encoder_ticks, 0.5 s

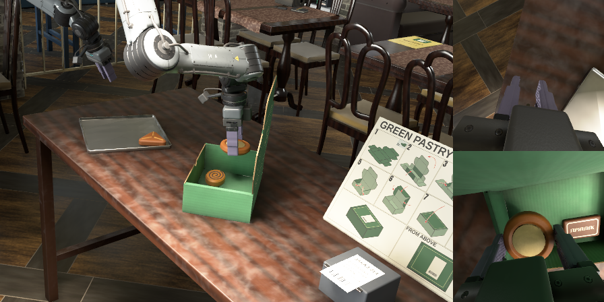R joints -11 34 4 94 -71 -60 127, 333 -420 900, 7 -10 -99, -81 -59 0, 76. L joints 4 51 -54 107 -10 -52 76, 373 252 899, 45 0 -89, 0 -100 0, 28. Torso joints 642. Base. Camera -719 -1366 1545, 66 62 -43, 71 -70 9
1922,2432,2097,3117,1240,1364,3490,76,2089,2633,1432,3266,1935,1458,2915,28,642,0,0,2048

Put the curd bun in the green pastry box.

1925,2455,2117,3081,1263,1396,3454,76,2090,2633,1432,3266,1935,1457,2915,28,642,0,0,2048
